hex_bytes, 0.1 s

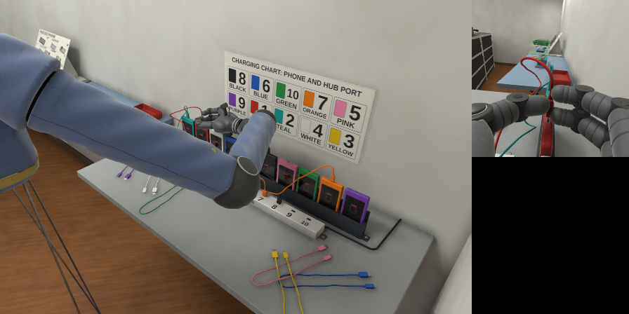R -134 624 1260, -75 13 64, 64 -3 76, 0, tips 0 -12 158, 15 10 159, -15 11 160. Base. Camera 1661, 0 54 84, 100 -1 0

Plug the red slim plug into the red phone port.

7F9800803800800800FFF800800800800800800800800800800800800
